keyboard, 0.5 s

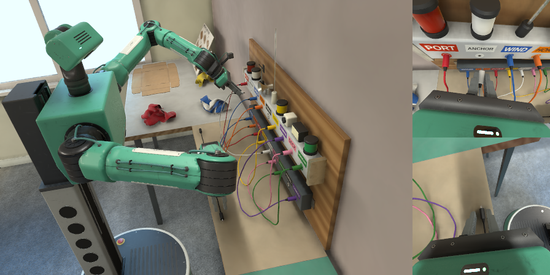R -36 867 814, 9 82 -57, -99 0 -15, 24. L 81 640 1289, 66 75 -1, -3 1 -100, 13. Base. Camera 913, -6 56 83, 99 10 0

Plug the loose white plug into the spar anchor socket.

L> d13 r4 w2 q7 x13
